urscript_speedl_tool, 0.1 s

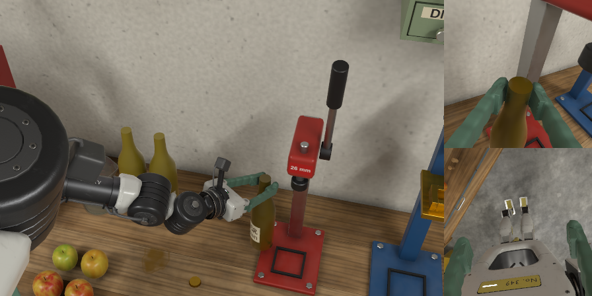R -190 434 256, 0 100 0, 50 0 -87, 124. L 98 917 862, 73 31 61, 65 0 -76, 27. Camera 1183, 0 68 73, 100 1 0

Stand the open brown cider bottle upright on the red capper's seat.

speedl(in_tool([0.000, 0.001, 0.000, 0.00, 0.00, 0.00]), a=5) # right
rq_move(0) # right
speedl(in_tool([0.009, 0.165, 0.044, -0.18, -0.01, 0.08]), a=5) # left
rq_move(255) # left
